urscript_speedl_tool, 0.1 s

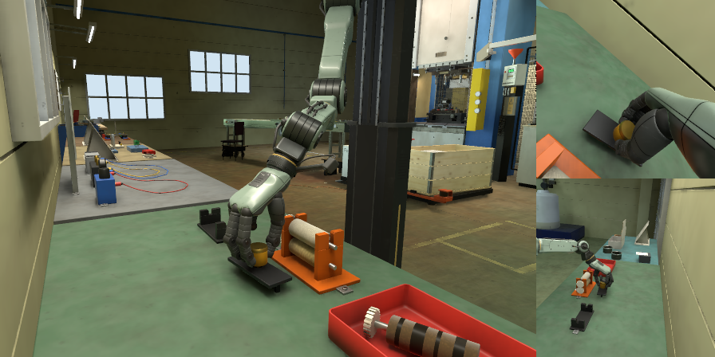R -18 275 646, 0 100 0, -82 0 -58, 29, tips 20 34 148, 31 81 150, 8 81 149, -13 48 76. Base. Camera 330, 0 19 98, 100 0 0

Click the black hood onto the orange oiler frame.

speedl(in_tool([0.002, 0.000, -0.027, 0.00, 0.00, 0.00]), a=5)
rq_move(225)
set_thumb([0.000, 0.000, 0.000])
set_index([0.000, 0.000, 0.000])
set_middle([0.001, -0.011, -0.001])
set_ring([0.000, 0.000, -0.013])
set_base([0.000, 0.000, 0.00])
